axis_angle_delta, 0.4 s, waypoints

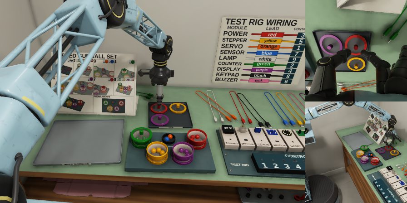R 922 -196 71, 0 0 -100, 100 7 0, 27, tips 0 -27 176, 30 125 157, 0 24 178, -30 124 157. Camera -47 -240 679, 84 7 -54, 9 -100 1

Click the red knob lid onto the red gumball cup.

position: -0.1 0.0 -1.3; rotation: -0.14 -0.99 0.05 0.2; gripper: 2.6; thumb: 0.0 0.1 0.0; index: 0.0 0.0 0.0; middle: 0.0 -0.1 0.0; ring: 0.0 0.0 0.0
